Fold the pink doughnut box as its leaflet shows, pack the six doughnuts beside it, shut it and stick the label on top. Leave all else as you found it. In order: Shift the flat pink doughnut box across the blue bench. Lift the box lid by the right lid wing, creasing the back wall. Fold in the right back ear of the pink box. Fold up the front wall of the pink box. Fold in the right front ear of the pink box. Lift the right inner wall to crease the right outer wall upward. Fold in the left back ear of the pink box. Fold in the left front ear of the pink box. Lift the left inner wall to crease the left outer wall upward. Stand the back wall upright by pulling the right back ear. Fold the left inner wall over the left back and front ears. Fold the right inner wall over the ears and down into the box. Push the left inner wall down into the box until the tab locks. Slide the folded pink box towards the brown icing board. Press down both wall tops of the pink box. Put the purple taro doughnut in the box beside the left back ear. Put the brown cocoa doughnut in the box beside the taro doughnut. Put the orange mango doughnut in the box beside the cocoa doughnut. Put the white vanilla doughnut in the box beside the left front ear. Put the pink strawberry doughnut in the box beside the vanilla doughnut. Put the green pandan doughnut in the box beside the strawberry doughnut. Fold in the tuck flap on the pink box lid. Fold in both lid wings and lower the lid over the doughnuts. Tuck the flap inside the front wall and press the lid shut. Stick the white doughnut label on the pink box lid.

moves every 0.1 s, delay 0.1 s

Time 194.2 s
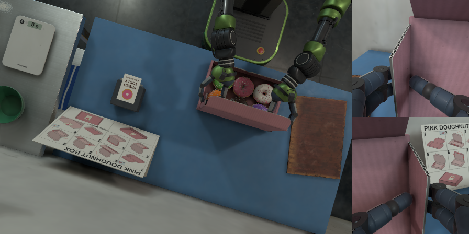C588 R533792279448525418415493552003t500494640i512514644m488514645e557783419 L603792257496525403400507505005t500506640i512485645m488485645e663783387

R500499501t500502500i500492498m500492498 Lt500497500i500510497m500508498
Rt500502500i500492498m500492498 Lm500508498
Rt500503500m500492498 Lt500496499i500510497m500508498
Rt500504499i500492497
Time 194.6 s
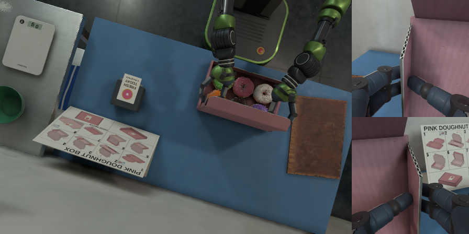C588 R532792279448524418415493552000t500495640i512511645m488511645e557783420 L603792257497525403400506505000t500504640i512488645m488489644e663783387

Rt500503499i500492497 Lt500497499i500509497
Rt500499501i500495499m500495499 Lt500501501i500506498m500504498
R504500500t500497502i500497499m500497499 L498500502t500503502i500503499m500502499
R505501500500498499500i500497499 L496500503500502500500
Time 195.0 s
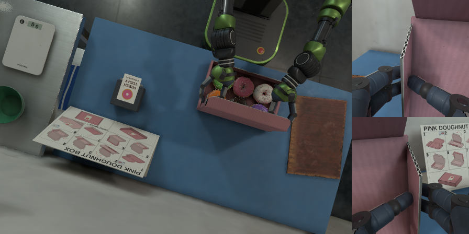C588 R532792279448524418415493552000t500495641i512511645m488511646e557783420 L603792257497525403400506505000t500504641i512488645m488489645e663783387

R504501501497496498500t500503499i500492497m500492497 L498501503499504503500t500497499i500508497m500507498
R501501502494494497500t500508496i500488495m500488495 L501501502497505507500t500493496i500512495m500510496
R500501502493495496500 L502500501496504507500m500511496
R501500501t500507496i500488495m500488495 L500499501497502506500t500494497i500512495m500511496
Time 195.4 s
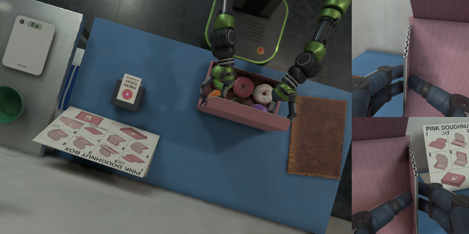C588 R533792279451523416413496549000t500495641i512511646m488511646e557783420 L603792258493524403400504508000t500504641i512488646m488489645e663783388

R502499500497499497500t500507497i500489496 L498499501i500511496
R503499499 L497499501500501502500
hold
hold
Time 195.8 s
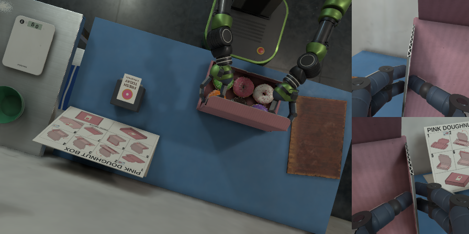C588 R533792279453521414412502548000t500496641i512510646m488511646e557783421 L603792258491521403400499509000t500504641i512489646m488489645e664783388

hold
R507505514497496498500 L502504515499503504500
R512511527494494495500 L506511529498506508500
R515518538492491493500 L510518540497508511500
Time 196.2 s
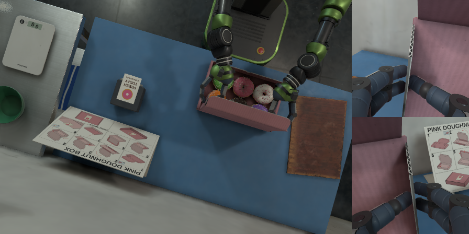C588 R533792280454520414412502547000t500496642i512511646m488511646e557782422 L603792258489520403401497510000t500504641i512489646m488489645e664783389

R516522541491490492500 L511522542497509512500
R514527538490489491500 L511527539497511513500m500512495
R512529534489487491500 L510529534497513513500
R510531529489486492500 L509530529496515512500t500493497
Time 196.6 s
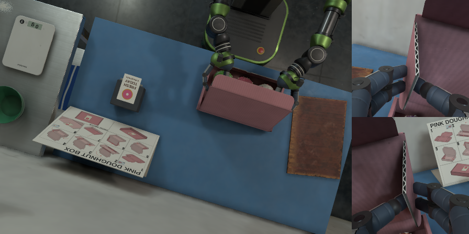C588 R538798293465515408408514537000t500495642i512510645m488511646e560781434 L606798272478515404403485520000t500505641i512489645m488488646e668781400

R508531525490484494500 L508530524495516510500i500510497
R506530521491484497500i500490497 L507530520494516508500
R504529517493484500500i500491497 L507529516494516504500t500492496i500509497
R503528514494485506500 L506528513492515499500
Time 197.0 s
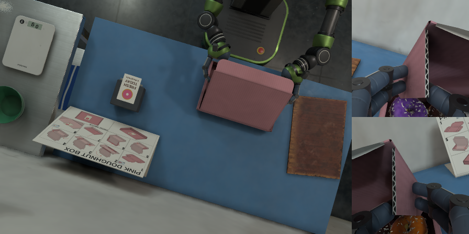C588 R540808302481506402405524520000t500494642i512510645m488511646e564780436 L609808281461505408410476537000t500506642i512490645m488488646e667781404

R501527512495486511500 L506527510490514494500
R500525510497488515500 L506525508489512490500
R499522508498490516500t500510495i500492498 L505522506489510488500
R500515505499493512500 L503515504492507490500t500491495i500508498
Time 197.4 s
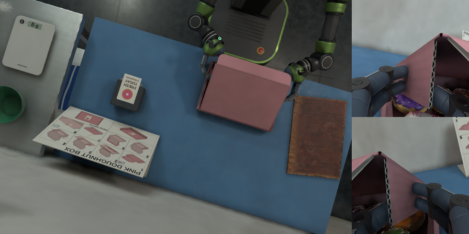C588 R541816307496498400401515504000t500494643i512509645m488511646e564781430 L612816285448498415416485552000t500506642i512490645m488489646e664782400

hold
hold
R502501500501499501500
hold
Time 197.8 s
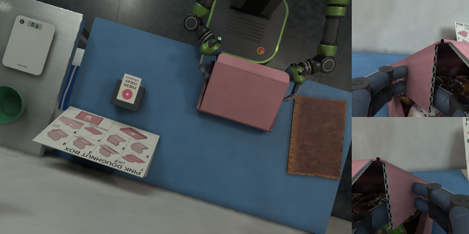C588 R540820308501496400400504499000t500494643i512510645m488511646e563782427 L613820286443496418418496557000t500506642i512490645m488489646e663782397

hold
hold
R499500501 L500500500t500495498i500504500m500506498
R497500501 L501499500t500500501i500501500m500501500
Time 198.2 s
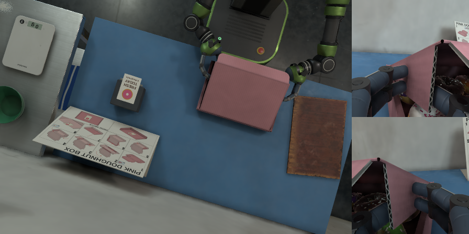C588 R540820308501496400400504499000t500494643i512510645m488511646e563782427 L613820286443496418418496557000t500506642i512490645m488489646e663782397

Rt500511494i500493499 Lt500501500i500499500m500499500
L501499502t500502500i500497500m500497500
L507502512501504499500t500503499i500496500m500497499
L513504523502508497500t500500499i500501499m500502499
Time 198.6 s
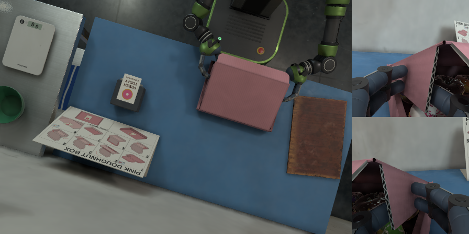C588 R540820308501497400400503498000t500493643i512509645m488511646e563782427 L613820286442497418418496558005t500508643i512487645m488485647e663782397

L518507532502511496500t500507501i500495501m500496500
L522507532503511495500t500509502
Rt500512493i500496499 L530504516504510496500t500514503i500492502m500493501
L538498497504508495500t500509502
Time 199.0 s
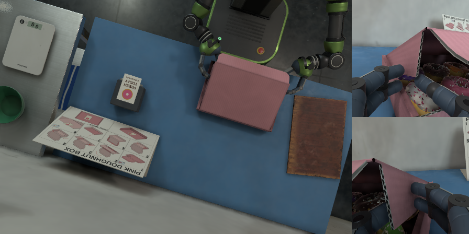C588 R540820308501497400400504498000t500493643i512508645m488511646e563782427 L619823296433502425425498567016t500516644i512483646m488482646e661781401

L533490485493510492500m500497500
L523482482479513488500t500504500i500496500m500496500
L510474484464516485500
L503469486456518483500i500497500
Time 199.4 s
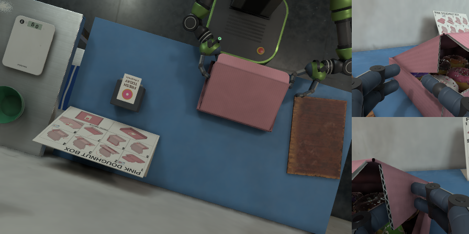C588 R540820308502497400400504498000t500493643i512509645m488511646e563782427 L628820293426504433433508574028t500523646i512478647m488478647e660782394

R500500501 L498467487452519482500
L496466488451519481500t500503500i500497500m500497500
L493467490452520481500
L490470494452521480500t500504500i500496500m500496500
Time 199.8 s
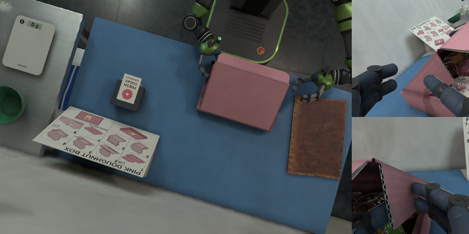C588 R540820308502497400400504498000t500493643i512509645m488511646e563782427 L629809289413490452456559567034t500526645i512475647m488475647e663783384

L486474499454524480500
L482478504455526479500t500503500i500496500m500496500
L478480508456527479500
L476481510456527479500t500503500i500497500m500496500
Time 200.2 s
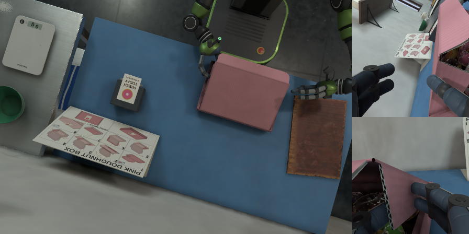C588 R540820308502497400400504498000t500493643i512509645m488511646e563782427 L623800288401497487493596526043t500531645i512471647m488471647e664782377

L474483511456527479500
L472484512457528478500t500504500i500496500m500497500
L469487514458530477500i500497500
L467491515461531477500t500504500i500496500m500496500
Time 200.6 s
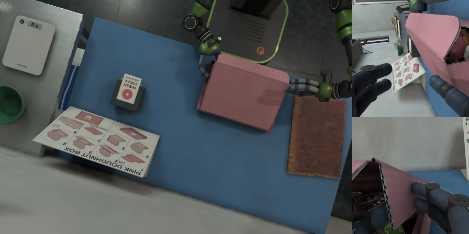C588 R540820308502497400400504498000t500493643i512509645m488511646e563782427 L614795292404524514519594473049t500534645i512467647m488467647e663782374

L465495517463533476500i500497500
L463499518466535475500t500504500i500496500m500496500
L460502519467536473500m500497500
Rt500513493i500497500 L458505520469536472500t500504500i500496500m500496500
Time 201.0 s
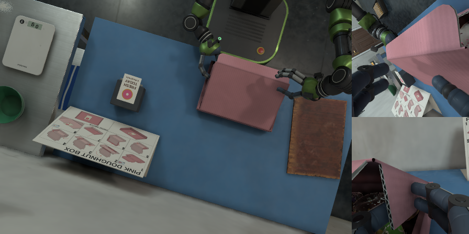C588 R540820308502497400400504498000t500493643i512509645m488511646e563782427 L602794298426560531523566429057t500538645i512464647m488464647e659782372

L457507522469536472500t500503500i500496500m500496500
L458509522470536472500i500497500
L463511519474535474500
L469514515478532476500
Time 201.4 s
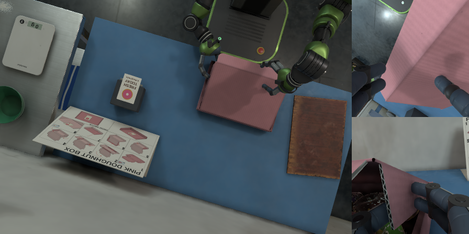C588 R540820308502497400400504498000t500493643i512509646m488511646e563782427 L589798304465590528504531405064t500541645i512460647m488460647e652781370

L474518511482530477500
L478519509484527479500
L486515506489519485500
hold
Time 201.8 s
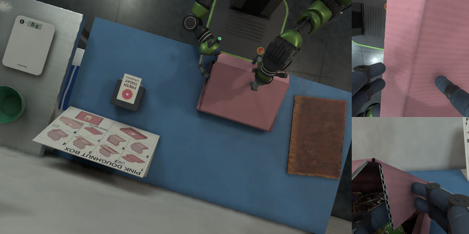C588 R540820308502497400400504498000t500493643i512509646m488511646e563782427 L581804308499599514476513404064t500541645i512460647m488460647e645780370

hold
hold
hold
R501500500t500507497i500498500m500494498 L500499501
R502499500t500499500i500499500m500499500
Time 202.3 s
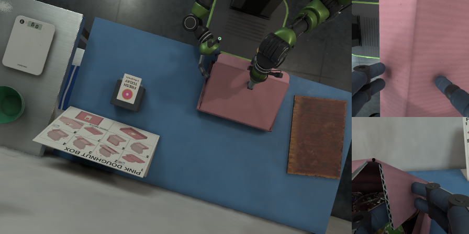C588 R540820308502497400400504498000t500493643i512509646m488511646e563782427 L580805308504599511471511405064t500541645i512460647m488460647e644780370

Rt500498500i500501500m500501500
R502499502500499500500t500498500i500503500m500503500
R503502513502496501500t500497500i500504500m500504500
R503504526503492502500t500501500i500501500m500500499
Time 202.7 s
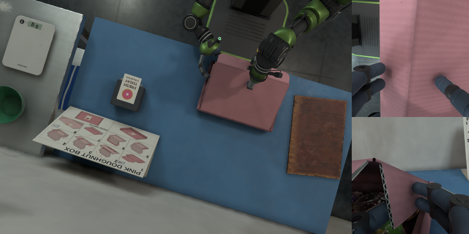C588 R540820308502497400400504498004t500491643i512511646m488513646e563782427 L579805308503599511471512405064t500541645i512460647m488460647e644780370

R504507537505489502500t500493501i500507500m500505500
R501507539505488502500i500505500m500504500
R485504531507490500500t500488501i500508500m500507500
R467498518510493499500t500493501i500504500m500504500 L501500501
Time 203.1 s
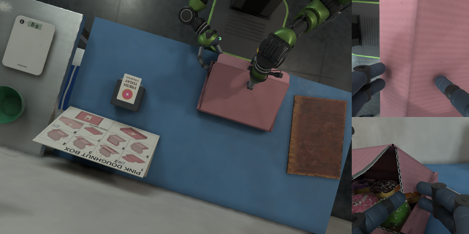C588 R541823320514502401401502486016t500484644i512517646m488518646e567781429 L580805308503599511471512405065t500541645i512460647m488460647e644780370

R464488501515499497500t500492501i500507500m500506500
R472478487520504497500
R484469477524508496500t500494500i500507500m500506500
R491464472526510497500
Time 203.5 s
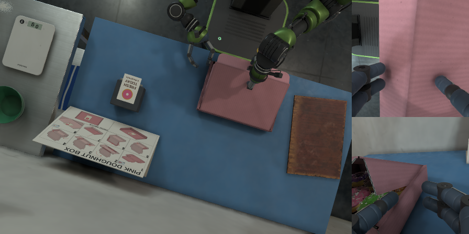C588 R530819320516520403401508485031t500475645i512524646m488524646e566782425 L579805308503599511471512405065t500541645i512460647m488460647e644780370

R495465470528511497500t500494500i500506500m500506500
R496467468528510497500 Lt500501500
R499472467526509497500t500494500i500505500m500506500
R503477465524509498500i500504500
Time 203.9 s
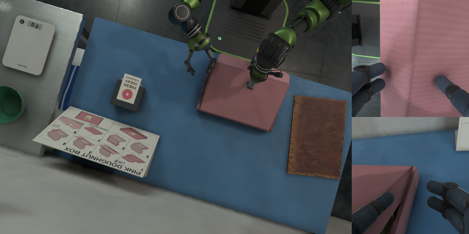C588 R528810311507547412401512498042t500470645i512529646m488529646e563782425 L580805308503599511471511405065t500542645i512460647m488460647e644780370

R513484460523508499500t500495500i500505500m500505500
R523490454522507500500t500496500i500504500m500504500
R533500449521505500500t500495500i500505500m500505500
R538509447519503501500i500504500m500504500
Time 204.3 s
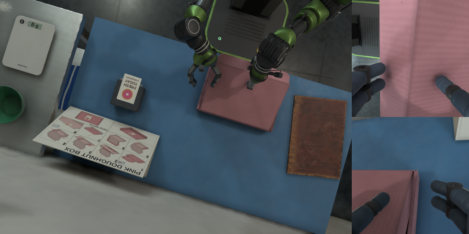C588 R532804296499571430401511512054t500464645i512535646m488535646e555783414 L580805308503599511471511405065t500542645i512460647m488460647e644780370

R541515446518501501500t500496500i500505500m500505500 Lt500499500
R541518445518500501500t500496500i500504500
R541518445518499501500t500496500i500505500m500504500
R541518445518499501500t500496500m500504500
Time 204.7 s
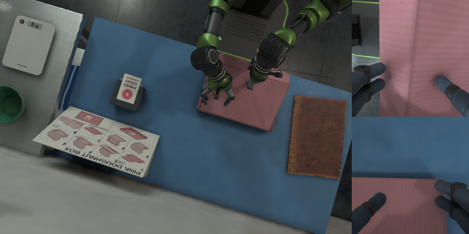C588 R545810277497585448402507516064t500459645i512540646m488540646e550780395 L580805308503599511471511405065t500542645i512460647m488460647e644780370

R540520447517499501500t500496500i500504500m500505500
R537523450516499501500
R529527462511500501500
R521530475507500501500 L500500501499500500500t500499500i500501500m500501500
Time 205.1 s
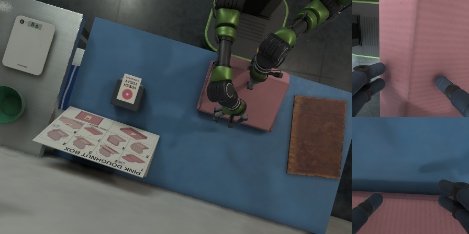C588 R559818260496594466401502516072t500455645i512544646m488545646e551770371 L580805308503599511471511405065t500542645i512460647m488460647e644780370

R513535487 L500502502493500502500t500496500i500503500m500503500
R509535494 L500505502486500505500t500492499i500506499m500506499
R506526502 L500507503480500507500t500490499i500508499m500508499
R505514509 L501508502478500507500t500498500i500502500m500502500
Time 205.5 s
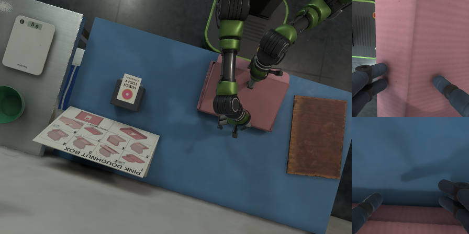C588 R564830254495595470401500516073t500454645i512544646m488545646e553764360 L579806308500600502471502404057t500537645i512463646m488463646e647781373

R504505509 L500507501477500507500t500497500i500503500m500503500
R502501506 L500508500477500507500t500497500i500504500m500504500
L500508498477500507500m500504500
L500508498477500507500
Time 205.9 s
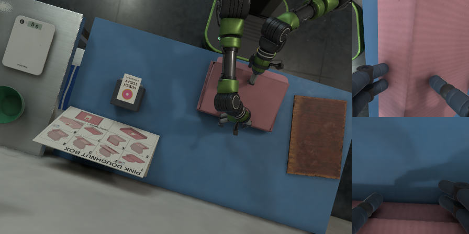C588 R565832257495595470401500516073t500454645i512544646m488545646e554765362 L579809308493597476472475407051t500533645i512464646m488464646e657782382

L499507497479500507500
L499506497480501507500
Rt500499501 L499505497482501506500
L499505497483500505500
